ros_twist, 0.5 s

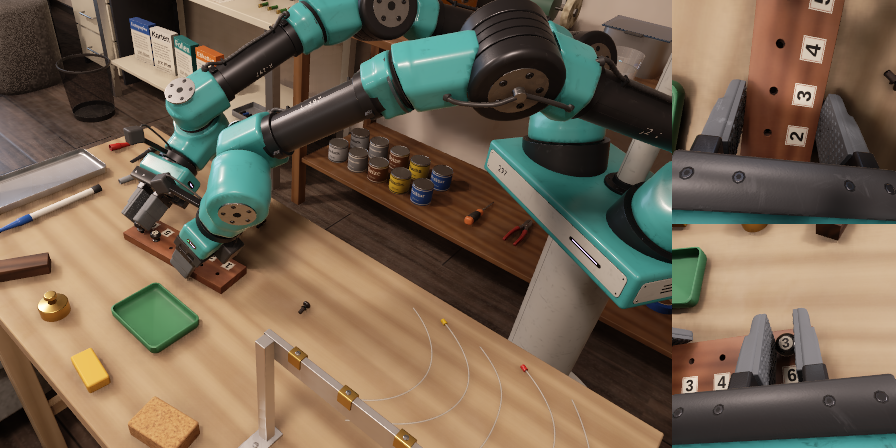R 920 -70 48, 67 55 -50, 64 -77 0, 18. L 836 15 22, 33 -39 -86, -77 -64 0, 59. Camera 856 698 599, -27 -75 -61, -95 30 6

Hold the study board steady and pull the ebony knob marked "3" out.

right_twist: {linear: {x: -0.001, y: 0.001, z: 0.027}, angular: {x: 0.00, y: 0.00, z: 0.00}}
right_gripper: {position: 0.000}
left_twist: {linear: {x: 0.005, y: 0.002, z: 0.016}, angular: {x: 0.00, y: 0.00, z: 0.00}}
left_gripper: {position: 0.050}
